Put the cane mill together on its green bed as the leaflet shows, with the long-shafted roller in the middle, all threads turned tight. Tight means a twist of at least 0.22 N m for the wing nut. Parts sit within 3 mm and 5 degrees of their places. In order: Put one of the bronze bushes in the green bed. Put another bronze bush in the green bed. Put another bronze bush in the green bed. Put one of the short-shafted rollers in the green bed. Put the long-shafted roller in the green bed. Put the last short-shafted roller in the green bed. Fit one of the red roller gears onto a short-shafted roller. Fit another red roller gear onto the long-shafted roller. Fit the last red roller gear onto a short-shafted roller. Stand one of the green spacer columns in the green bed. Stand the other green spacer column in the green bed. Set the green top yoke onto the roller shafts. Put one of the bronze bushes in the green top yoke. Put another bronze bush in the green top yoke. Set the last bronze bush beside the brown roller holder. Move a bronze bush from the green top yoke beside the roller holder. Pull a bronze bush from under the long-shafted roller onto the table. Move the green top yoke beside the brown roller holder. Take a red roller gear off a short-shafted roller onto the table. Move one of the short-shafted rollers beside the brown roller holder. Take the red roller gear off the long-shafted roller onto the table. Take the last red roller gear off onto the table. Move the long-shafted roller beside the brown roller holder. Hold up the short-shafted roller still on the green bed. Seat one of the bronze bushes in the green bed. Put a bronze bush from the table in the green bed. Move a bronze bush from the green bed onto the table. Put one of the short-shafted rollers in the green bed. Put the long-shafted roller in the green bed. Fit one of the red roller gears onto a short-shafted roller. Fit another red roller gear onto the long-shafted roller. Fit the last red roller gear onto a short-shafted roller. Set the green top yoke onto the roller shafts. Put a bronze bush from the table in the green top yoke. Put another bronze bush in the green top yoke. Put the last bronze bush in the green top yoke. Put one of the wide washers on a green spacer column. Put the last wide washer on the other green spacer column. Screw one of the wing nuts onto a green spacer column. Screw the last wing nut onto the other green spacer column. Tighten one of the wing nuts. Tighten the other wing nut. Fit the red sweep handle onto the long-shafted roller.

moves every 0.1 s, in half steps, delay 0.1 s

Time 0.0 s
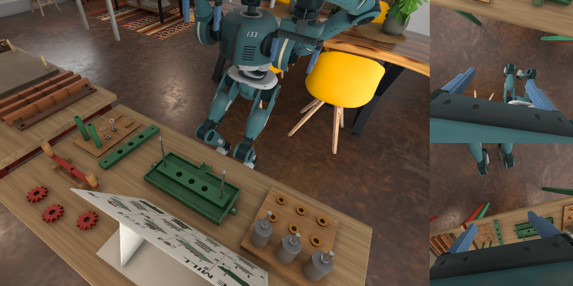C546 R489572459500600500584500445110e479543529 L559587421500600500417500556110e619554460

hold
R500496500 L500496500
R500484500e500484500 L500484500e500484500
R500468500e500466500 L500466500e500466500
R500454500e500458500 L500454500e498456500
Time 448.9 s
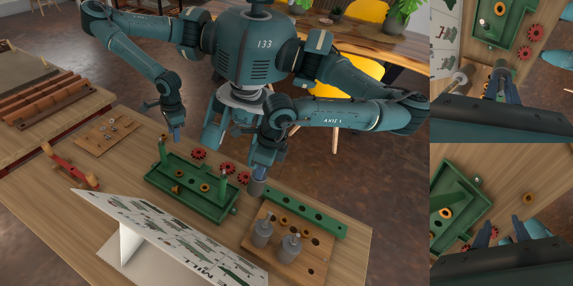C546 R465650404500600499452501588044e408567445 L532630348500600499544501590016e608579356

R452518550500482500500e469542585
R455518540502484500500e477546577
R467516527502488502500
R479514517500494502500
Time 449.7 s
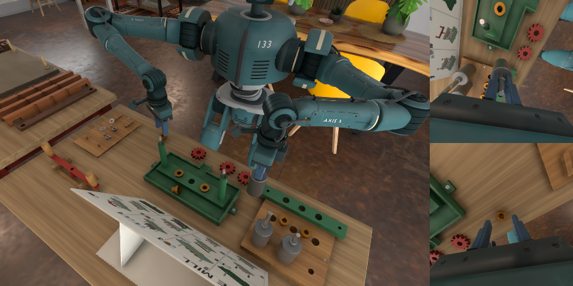C546 R452657417500600499438500579044e401578467 L532630348500600499544501590016e608579356

R500500500
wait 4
R502512502
R504524502e498518494
R504530502e498526494
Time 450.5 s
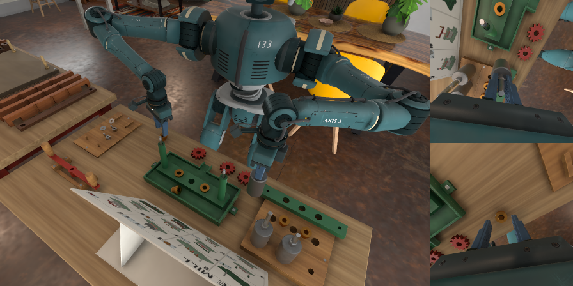C546 R452658417499600499438500578044e401578466 L532630348500600499544501590016e608579356

R502530502e500520492
R502522500e500510492
R500512500e500508498
Re500502500
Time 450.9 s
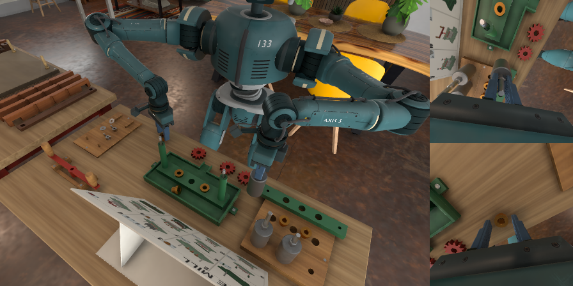C546 R453664417500600499438500578044e401582465 L532630348500600499544501590016e608579356

R500500502
hold
R500500502500500500460
R500500500500500500460
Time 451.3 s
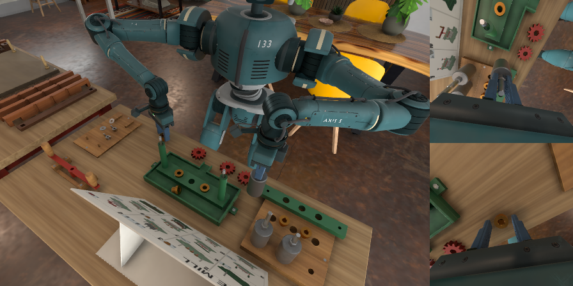C546 R453664417499600499438500579044e401582464 L532630348500600499544501590016e608579356

R500500500500500500460
hold
hold
hold
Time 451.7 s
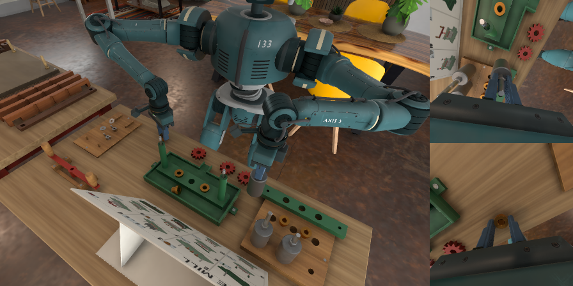C546 R453664417500600499438500579029e401582464 L532630348500600499544501590016e608579356

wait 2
R500488500
R500476500
R502464500
R504458500500498498500
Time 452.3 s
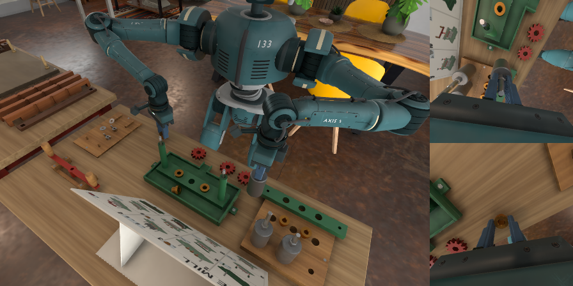C546 R453661417499600499438500579029e401582465 L532630348500600499544501590016e608579356

R508460496500494500500
R514466492500492500500
R523470485500488500500
R529474481500484500500
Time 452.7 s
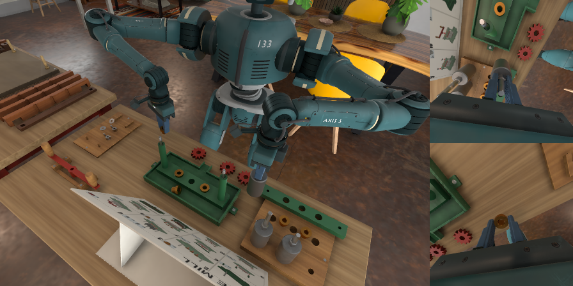C546 R455653416500600499435501576029e401579465 L532630348500600499544501590016e608579356

R535480475500480500500
R539484467500476500500
R541488459500472500500e523480429
R544490452500470500500e525482427
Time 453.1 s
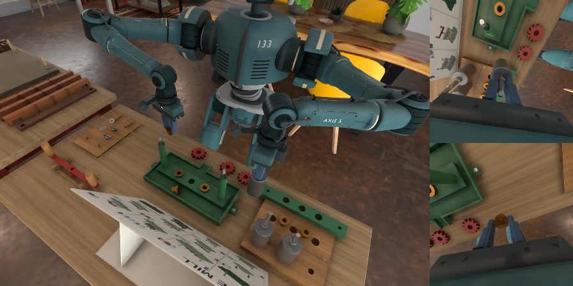C546 R463649409500600500423500564029e403575454 L532630348500600499544501590016e608579356

R546494446500468500500e533488423
R546498440498466498500e537490427
R544500434498464498500e540498431
R540500431498464500500e544500432
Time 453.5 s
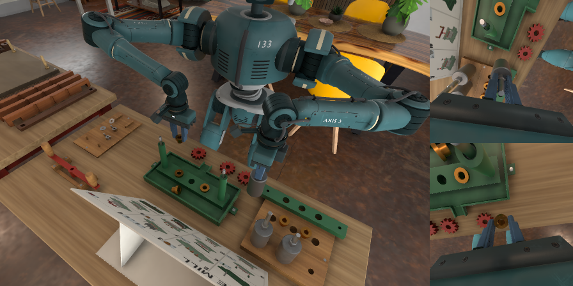C546 R473648397500600499410500543029e410572437 L532630348500600499544501590016e608579356

R537504429500464500500e544506436
R533504425498464500500
R527506425498462500500
R523506425498464500500
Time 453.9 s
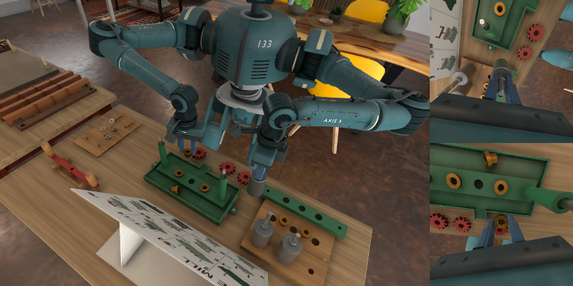C546 R481649381500600500401500516029e420573423 L532630348500600499544501590016e608579356

R517510427500466500500
R512510432498468500500
R504510448498474500500
R501510464498482500500
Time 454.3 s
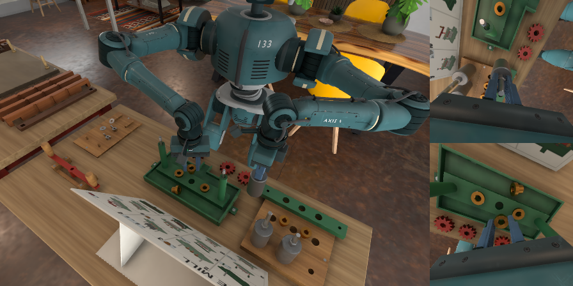C546 R484651365500600500400500491029e429577414 L532630348500600499544501590016e608579356

R499510480498490500500
R500508490500494500500
R500504498500498500500
R500500500
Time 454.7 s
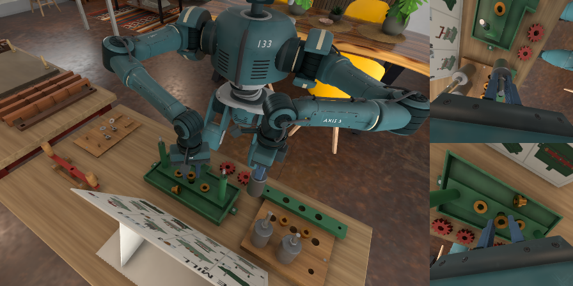C546 R484653361500600500401500484029e431579412 L532630348500600499544501590016e608579356

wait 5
R500500502
R500504502
R500508502
R500508500500498500500
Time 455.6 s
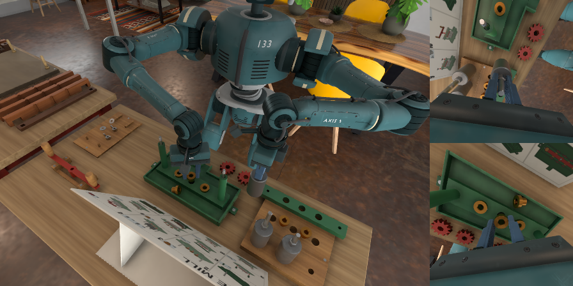C546 R484653361500600499401500484029e431579412 L532630348500600499544501590016e608579356

R502508500500492500500
R502506502500480500500
R500504502500470500500
R498502500500466500500
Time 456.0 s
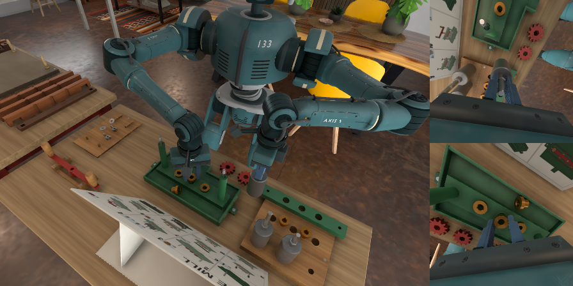C546 R484655361500600500403500477029e432580411 L532630348500600499544501590016e608579356

R498504500500470500500
R500504500500474500500
R500506502500482500500
R500508502
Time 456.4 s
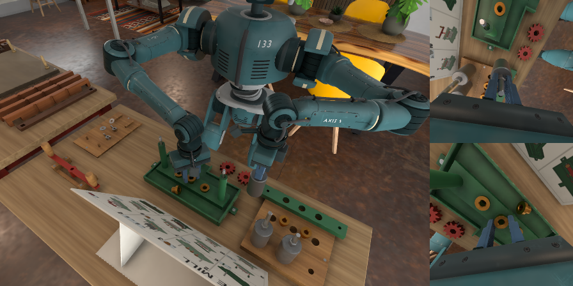C546 R484656361500600500411500454029e432582411 L532630348500600499544501590016e608579356

R500510502
R500508500
R500508500
R500508500
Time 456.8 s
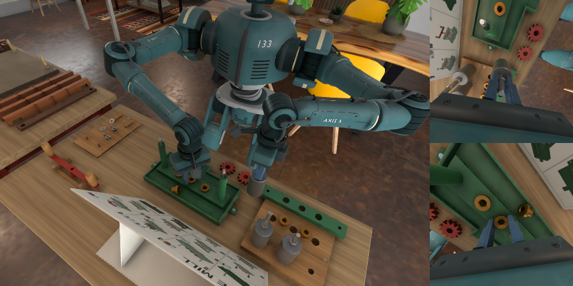C546 R484658361500600500412500453029e432583411 L532630348500600499544501590016e608579356

hold
hold
R500500502498500500512
hold
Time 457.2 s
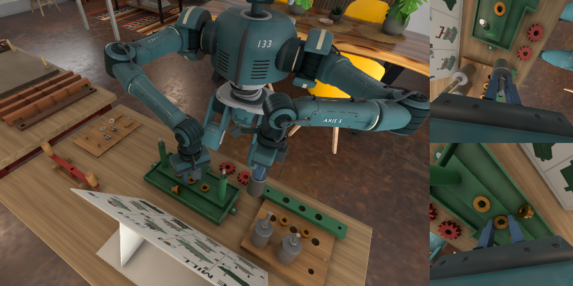C546 R484659361500600500412500453029e432583411 L532630348500600499544501590016e608579356

hold
R500500500
R500498500
R500488500500498500500
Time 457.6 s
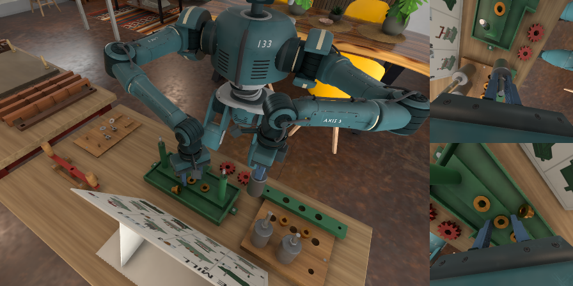C546 R484659361500600499412500453041e432583411 L532630348500600499544501590016e608579356

R498476500500490500505
R494474498500466500500
R490480494500442500500
R488488492500428500500e498492502
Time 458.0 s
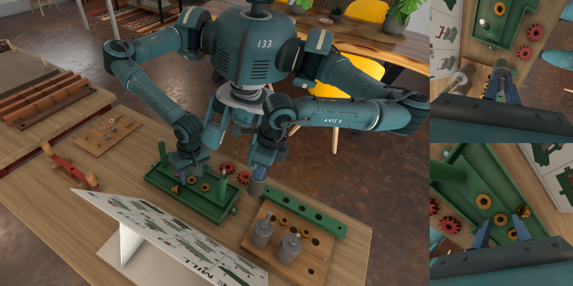C546 R483656361500600499418500443046e431581412 L532630348500600499544501590016e608579356

R486492493500424500500
R486494491500424500500
R488496490500424500500
R486498493500424502500
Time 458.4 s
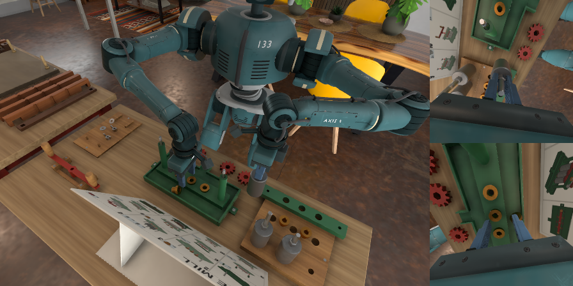C546 R481654359500600499460500408046e430581412 L532630348500600499544501590016e608579356

R486498493498424502500
R486496493500424500500
R486496493500422500500
R488498492500424500500
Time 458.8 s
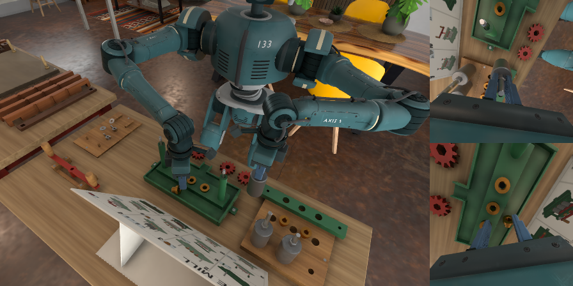C546 R478653357500600499516499401046e430582413 L532630348500600499544501590016e608579356

R488498492500424500500
R486496493500424500500
R486496493498424502500e500492500
R488498492498434502500e502494498
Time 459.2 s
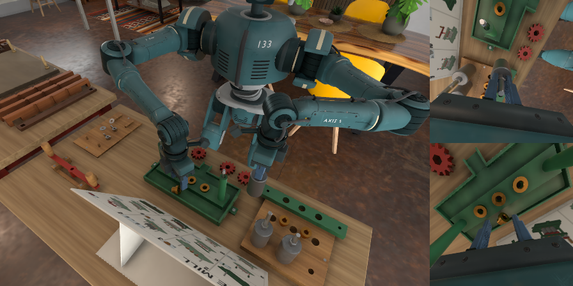C546 R475653355500600500567499425046e429583413 L532630348500600499544501590016e608579356

R492498494500446500500
R494502498500464500500
R496504498500482500500
R500504500
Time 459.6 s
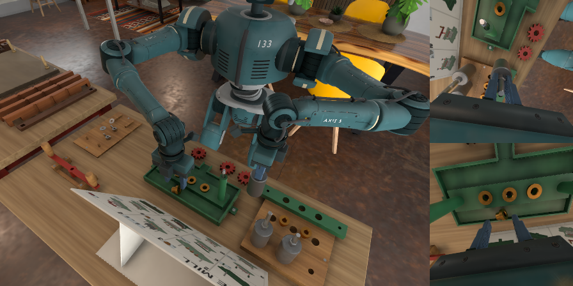C546 R473653354500600499591500458046e429582414 L532630348500600499544501590016e608579356

hold
hold
hold
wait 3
R500508502
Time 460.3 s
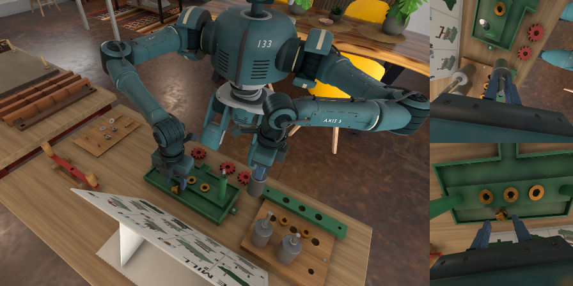C546 R473653354500600499592500460046e429583413 L532630348500600499544501590016e608579356

R500518502
R502526502
R502526502500498502500
R500522502
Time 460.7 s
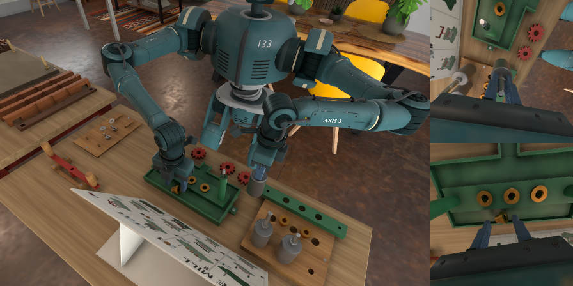C546 R473657354500600499592500460046e429585413 L532630348500600499544501590016e608579356

R500514500500500500500
R500508500
R500502502
hold
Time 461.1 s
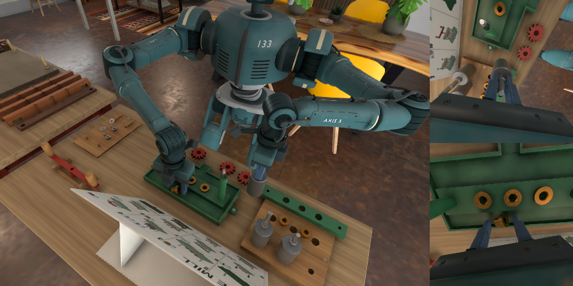C546 R473660354499600499592500460046e430586413 L532630348500600499544501590016e608579356

hold
R500500500
R500502500
R500506502
R500508502
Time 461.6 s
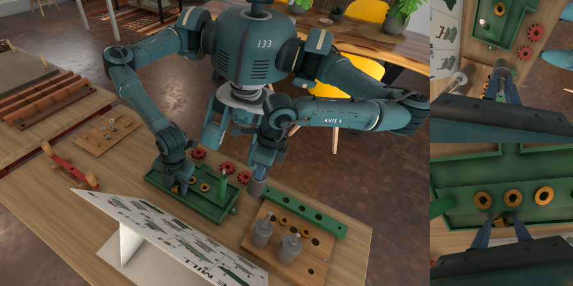C546 R473661354499600499592500460046e430587413 L532630348500600499544501590016e608579356

R500508500
R500508500
R500506500
hold
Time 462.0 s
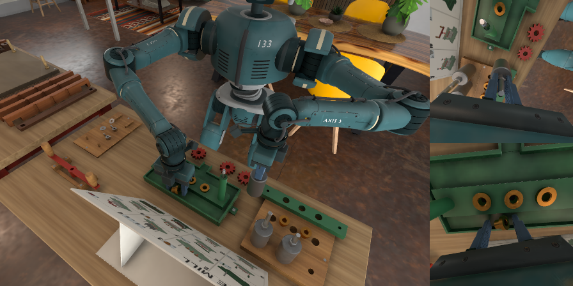C546 R473663354500600499592500460046e430588413 L532630348500600499544501590016e608579356

hold
R500500502
hold
R500500502500500500460
R500498500500500500460
R500498500500500500460
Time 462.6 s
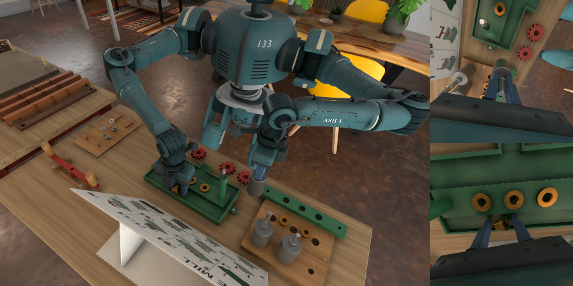C546 R473663354500600499592500460041e430588413 L532630348500600499544501590016e608579356

R500498500500500500464
hold
hold
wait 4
R500492502
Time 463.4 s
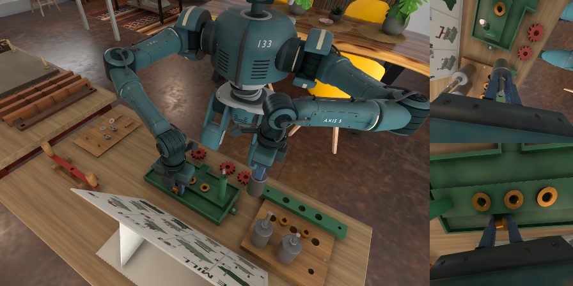C546 R473663354500600500592500460024e430588412 L532630348500600499544501590016e608579356

R500482502
R500472500
R500470500
R500472502
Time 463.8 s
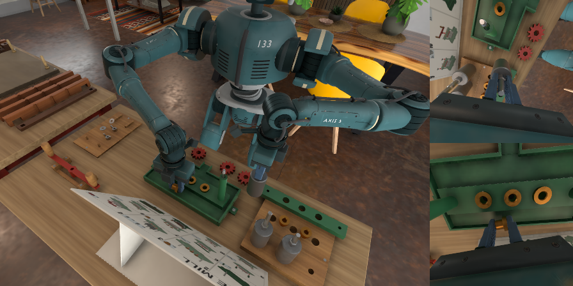C546 R473659354500600499592500460024e430586413 L532630348500600499544501590016e608579356

R500476502
R500482502
R500488500
hold
